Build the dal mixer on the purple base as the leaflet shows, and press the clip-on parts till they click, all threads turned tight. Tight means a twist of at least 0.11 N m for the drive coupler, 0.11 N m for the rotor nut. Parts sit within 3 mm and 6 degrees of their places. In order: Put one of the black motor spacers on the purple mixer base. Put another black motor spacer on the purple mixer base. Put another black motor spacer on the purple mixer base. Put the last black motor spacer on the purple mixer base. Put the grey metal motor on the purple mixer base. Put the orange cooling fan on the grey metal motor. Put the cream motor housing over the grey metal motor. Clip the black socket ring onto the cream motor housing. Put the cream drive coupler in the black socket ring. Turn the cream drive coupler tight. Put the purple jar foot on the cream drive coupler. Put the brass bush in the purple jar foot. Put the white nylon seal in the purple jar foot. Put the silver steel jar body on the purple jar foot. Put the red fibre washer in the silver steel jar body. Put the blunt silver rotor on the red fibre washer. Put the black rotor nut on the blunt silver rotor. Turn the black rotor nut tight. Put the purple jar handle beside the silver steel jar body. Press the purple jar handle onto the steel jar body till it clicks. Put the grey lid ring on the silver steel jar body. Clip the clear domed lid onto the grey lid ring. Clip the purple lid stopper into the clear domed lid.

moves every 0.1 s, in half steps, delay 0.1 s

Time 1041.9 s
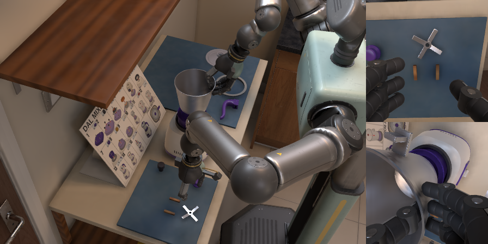C548 R539740510464593502593536496000t500492644i523503646m500507646r477502645e579641574 L518782433501600500458500409051t500535645i523467647m500467647r477467647e548679373

R504496501500500503500
R504498501
R503502500502500504500
R503508500
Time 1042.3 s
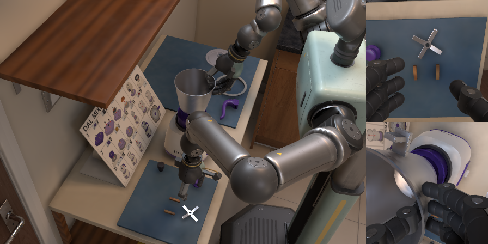C548 R539740509463593502593537497000t500492644i523503646m500507646r477502645e578641573 L519782432501600500458500409051t500535645i523467647m500467647r477467647e548679373

R504508498503500502500
R503508500
R503508500500500503500
R502510501
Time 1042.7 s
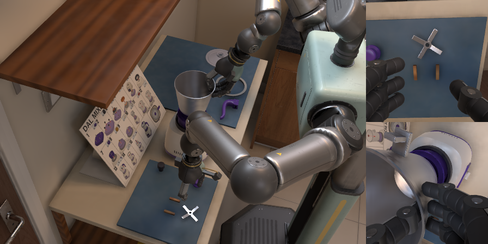C548 R539743509463593504593537497000t500492644i523503646m500507646r477502645e576641571 L518782432501600500458500409051t500535645i523467647m500467647r477467647e548679373

R503508502 L503498502
R503508502
R504508501
R503510500
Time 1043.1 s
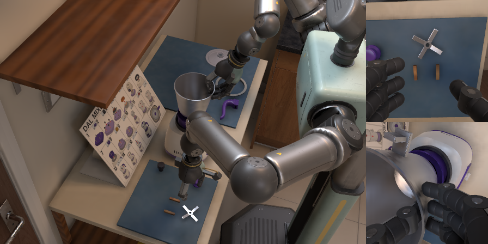C548 R539745509463593504593538497000t500492644i523503646m500507646r477502645e575642570 L519782433501600500458500409051t500535645i523467647m500467647r477467647e548679373

R502510501
R503508502
R503508502
R503508502
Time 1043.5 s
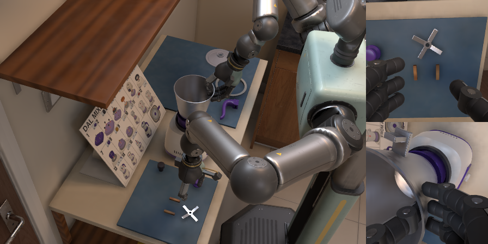C548 R539748509463593504593538497000t500492644i523503646m500507646r477502645e573643570 L519782433501600500458500409051t500535645i523467647m500467647r477467647e548679373

R504508501
R504508501
R500496503
hold
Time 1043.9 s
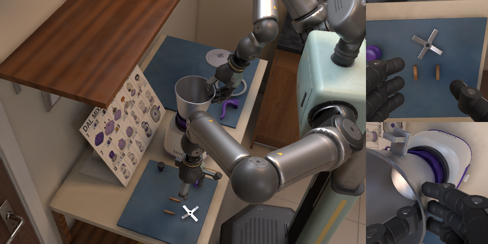C548 R540749509462593504593538497000t500492644i523503645m500507646r477502645e572644569 L519782432501600500458500409051t500535645i523467647m500467647r477467647e548679373

hold
R504496501
hold
hold
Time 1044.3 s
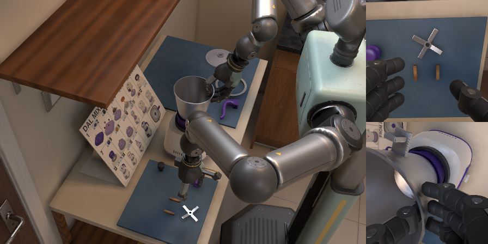C548 R539749509463593504593538497000t500492644i523503646m500507646r477502645e573644570 L519782433501600500458500409051t500535645i523467647m500467647r477467647e548679373

R502500501
R502504501
R502506501
R503508502m500477487
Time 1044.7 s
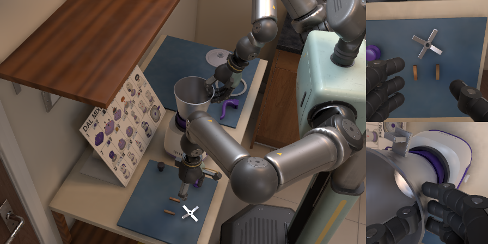C548 R539750509463593504593538497000t500492644i523503646m500507646r477502645e572644569 L518782433501600500458500409051t500535645i523467647m500467647r477467647e548679373

R504506501
hold
hold
hold
hold
